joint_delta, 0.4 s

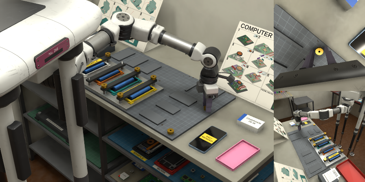R joints 0 97 105 86 82 76 -31, 670 -379 881, 0 0 -100, -80 -60 0, 35. Torso joints 671. Base. Camera -774 -891 1929, 73 42 -54, 49 -87 -2

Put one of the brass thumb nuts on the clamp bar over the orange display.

R500500500500500500500493 B500500500
